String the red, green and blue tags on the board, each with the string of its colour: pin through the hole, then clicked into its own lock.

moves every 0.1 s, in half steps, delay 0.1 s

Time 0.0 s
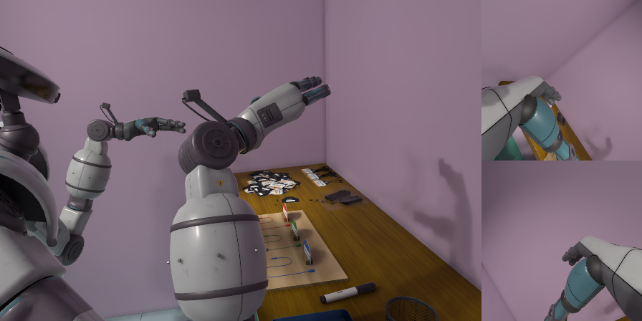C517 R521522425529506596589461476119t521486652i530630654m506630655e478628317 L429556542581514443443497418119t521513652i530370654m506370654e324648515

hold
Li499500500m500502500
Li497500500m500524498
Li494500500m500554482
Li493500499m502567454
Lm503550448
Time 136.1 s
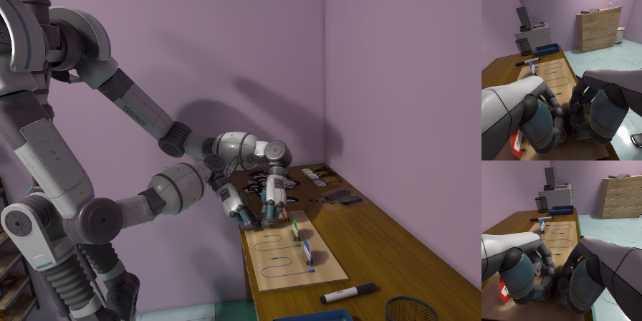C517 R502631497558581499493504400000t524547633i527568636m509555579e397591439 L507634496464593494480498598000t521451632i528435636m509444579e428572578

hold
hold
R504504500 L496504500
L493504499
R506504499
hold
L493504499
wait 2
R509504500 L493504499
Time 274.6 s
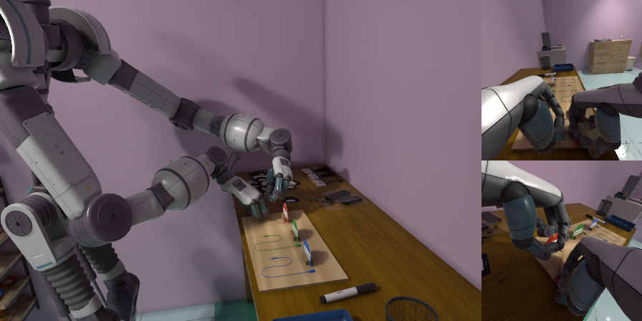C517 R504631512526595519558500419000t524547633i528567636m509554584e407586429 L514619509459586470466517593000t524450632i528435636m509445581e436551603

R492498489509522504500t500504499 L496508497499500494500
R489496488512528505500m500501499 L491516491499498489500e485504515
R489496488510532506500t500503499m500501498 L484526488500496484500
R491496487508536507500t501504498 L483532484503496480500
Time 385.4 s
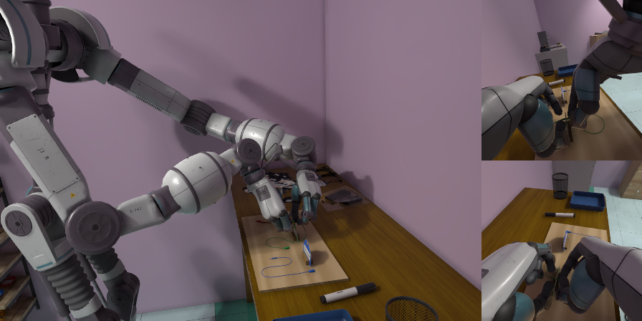C517 R526620472542585532504534406000t524550633i528565636m509556578e407585418 L532622472468591473472518594005t524460633i527424635m509446593e454551569

R477504499497500499500 L502494499
R465506498493498499500 L503486501
R450512500484496500500e473508483 L504474503
R434522499474496498500e469508480 L504464507
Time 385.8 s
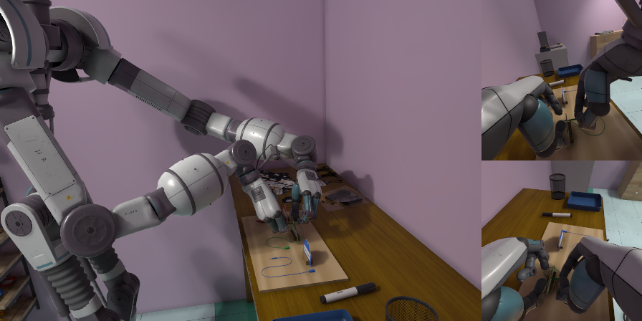C517 R521621472543585530504532405000t524550633i528565636m509556578e403587417 L532621471468591473472518594004t524460633i527424635m509446593e454551570

R428528500469496496500t501505498e466510482 L494466519505502502500
R426530501467496497500t501506497i501493496e467510486 L481476537513504502500
R442528502471496497500t501507497 L474486550518504504500
R467526502478496498500t502508496i502491495 L470490554518504504500
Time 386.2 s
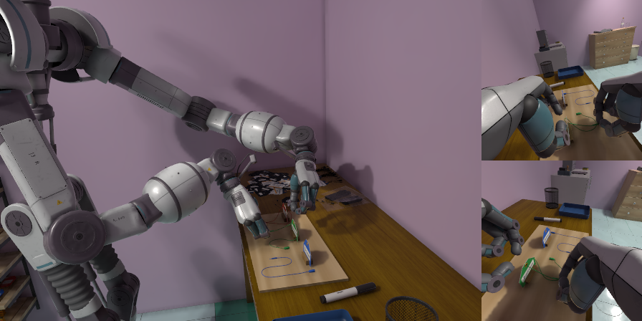C517 R507626471544589514508511401000t524550633i528565636m509556578e396589413 L531615476467592478473513595004t524460633i527424635m509446593e455548576

R494522501486498499500 L474492545516504505500
R514516501t501505498i501494497 L480496535512504505500
R522508502t501504498i500495497 L490496519506502503500
R516506500
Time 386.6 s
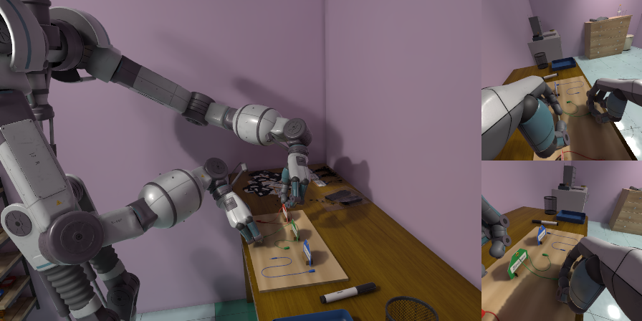C517 R504631471546589504510500400000t524550633i529564636m509556578e396589414 L525613486464593489475501597004t524460633i527424635m509446593e454544584

R507504501
R503502501t501505498
Rt501506498i500494497
Rt501507497i501493496
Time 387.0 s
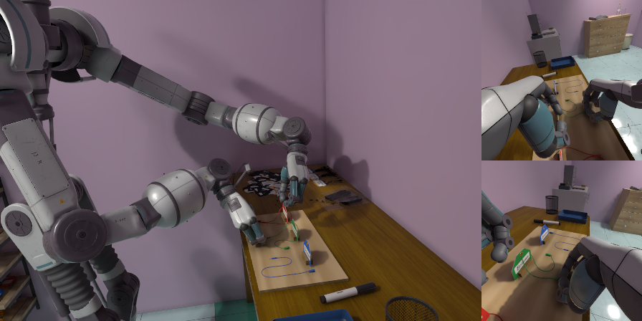C517 R506631471545589504510500400000t524549633i529564635m509556578e397589415 L524613487464593490475500597004t524460633i527424635m509446593e454544585

R502502499t501508496i501492495
Rt502509496i502491495
Rt502510495i502490494
hold
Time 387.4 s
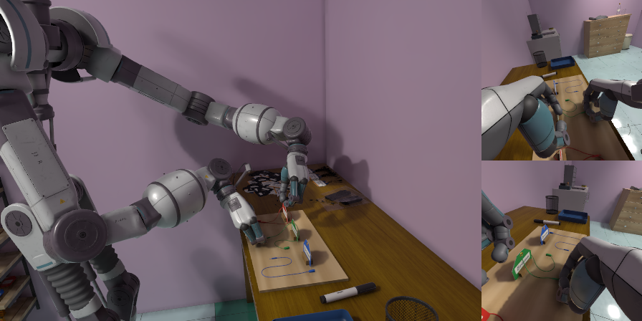C517 R506631471545589504510500400000t523550633i528564635m509556578e397589415 L524613487463593490475500597004t524460633i527424635m509446593e454544585

hold
hold
Ri501491494m500500501
Rt501504498i500497498m500499506
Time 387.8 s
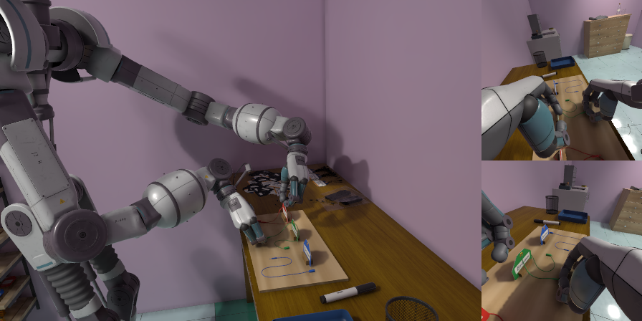C517 R506631471545589504510500400000t524550633i529564636m509556578e397589415 L524613487463593490475500597004t524460633i527424635m509446593e454544585

Rt500499500i499502500m500498509
Rt501495500i500505500m500498509
Rt500492501i499508500m500501505
Rt501487501i499510500m500501504
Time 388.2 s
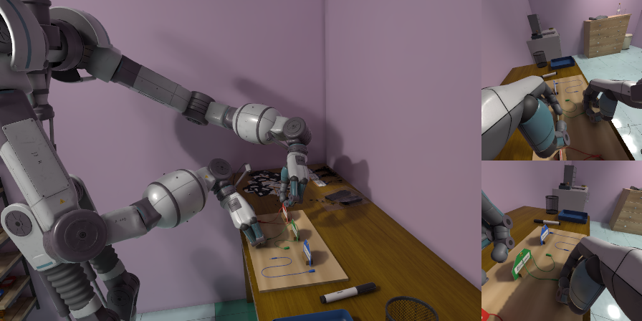C517 R506631471545589504510500400000t524548632i528568635m509554588e397589415 L524613487463593490475500597004t524460633i527424635m509446593e454544585

Rt500486501i499509500m500501504
Rt500487502
Rt500491501
Rm500500501
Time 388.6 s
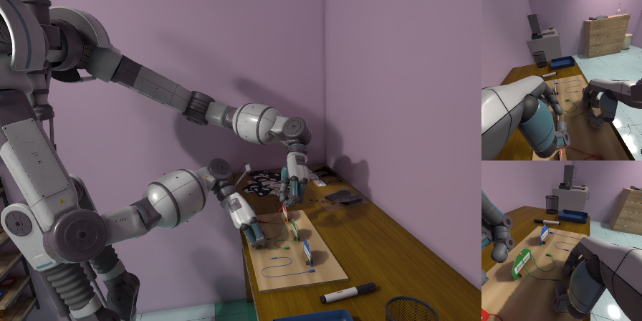C517 R506631471545589504510500400012t525534633i527578635m509555592e397589415 L524613487463593490475500597004t524460633i527424635m509446593e454544585

Rt499497500
R500498500t499499500
R498492501t499501500
R503484496501500502500t499504500
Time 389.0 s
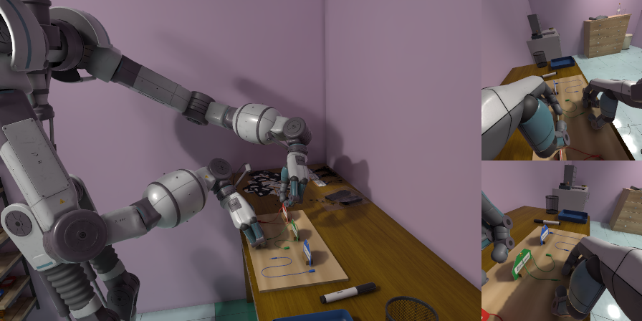C517 R506631471545589504510500400015t524531633i527578635m509555593e397589415 L524613487463593490475500597004t524460633i527424635m509446593e454544585

R510476488503502505500t500506500
R524478473506504511500t500506500e525488491
R539486459508506519500e536482490
R550492449510506522500e540482494
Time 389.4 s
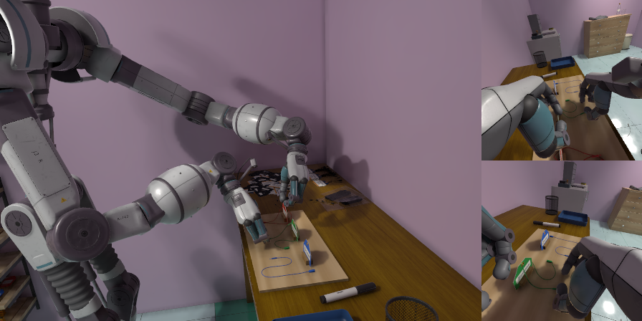C517 R509627467540591506508503400009t524537633i527578635m509555593e399588414 L524612487464593490475500597004t524460633i527424635m509446593e454544585

R550494449511506521500e541482496
R537500460508506516500
R525504475
R512506489
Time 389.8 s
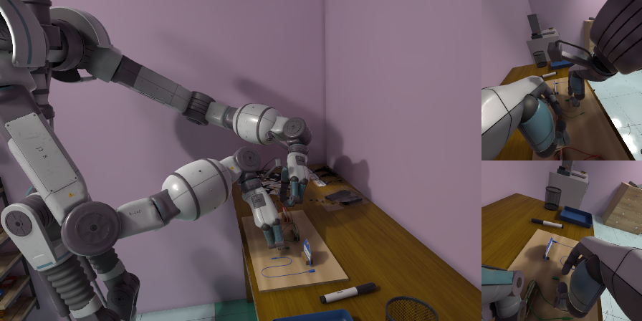C517 R518627458528595511502511401008t524538633i527578635m509555593e407584413 L525613487463593490475500597004t524460633i527424635m509446593e454544585

hold
hold
hold
hold
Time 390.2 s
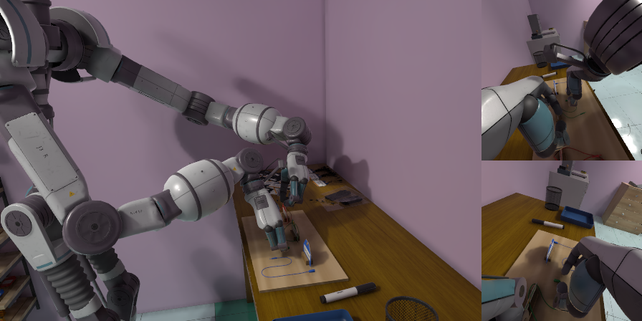C517 R519627457528595511503510401008t524538633i527578635m509555593e408584413 L525613487463593490475500597004t524460633i527424635m509446593e454544585

hold
hold
hold
hold
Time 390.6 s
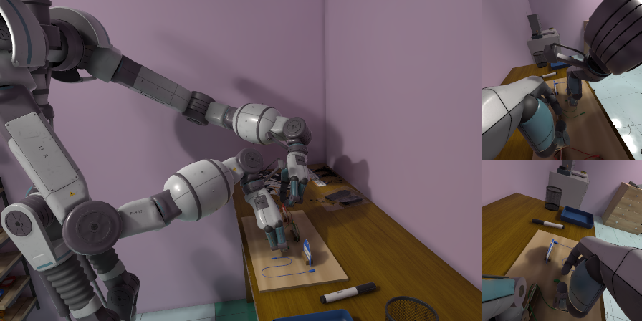C517 R519627457528595511503510401008t524538633i527578635m509555593e408584413 L525613487463593490475500597004t524460633i527424635m509446593e454544585

R502508499500498500500
R505516497500496500500
R505520497
R504518498
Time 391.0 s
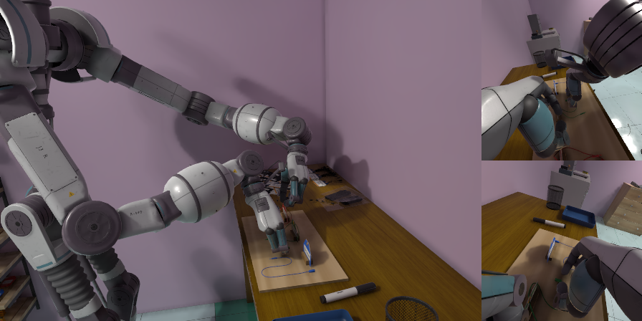C517 R520629457528595511504510401008t524538633i527578635m509555593e408584413 L525613487463593490475500597004t524460633i527424635m509446593e454544585

R502514499
R501510502
R501508502
Ri499501501
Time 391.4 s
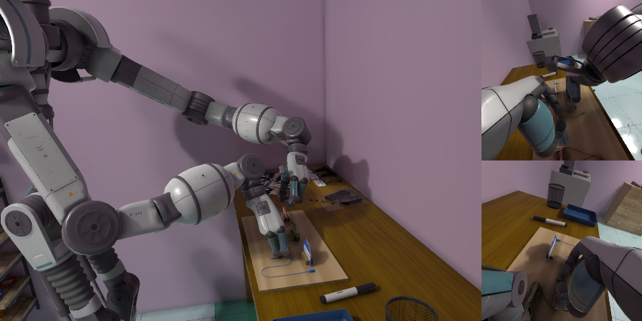C517 R520631457528595511504510401007t524538633i527578634m509555593e408584414 L524613487464593490475500597004t524460633i527424635m509446593e454544585

hold
hold
Ri500500501 Lt500499500
Rt500504500i500497501 Li500501500
Rt500505500
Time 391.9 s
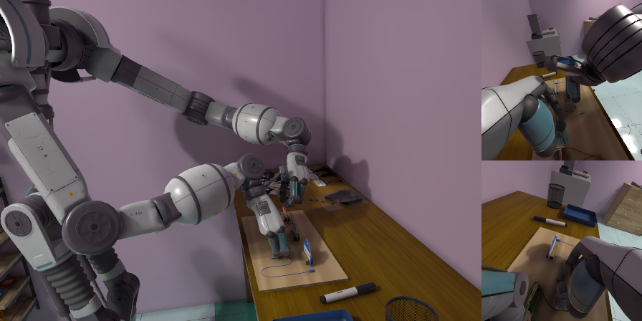C517 R520631457528595510504510401007t524538633i526577634m509555593e408584414 L524613487463593490475500597004t524459633i527424635m509446593e454544585

Ri500497501
Rt500503500i500497501
Rt500503500i500497501
Rt500503500i500497501
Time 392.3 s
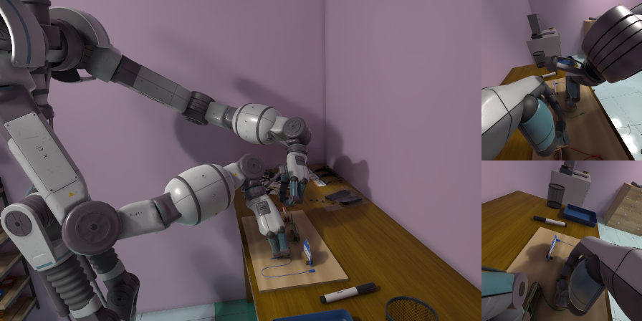C517 R520631457528595511504510401000t524543633i527573634m509555593e408584414 L524613487463593490475500597003t524459633i527425635m509446593e454544585

Rt500503500i500497501
Rt500504500i500497501
Ri500496501
Rt500504500i500496501
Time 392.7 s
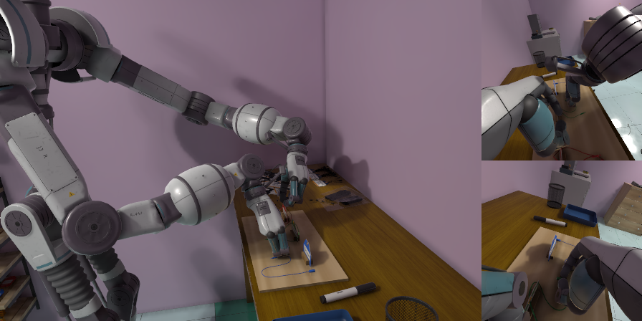C517 R520631457528595511504510401000t524547633i527569635m509555593e408584414 L524613487463593490475500597003t524459633i527425635m509446593e454544585

R501506502t500501499i500499500
Rt501504498i501497498m500500497
Rt501505497i501496498m500499496
Ri501495498
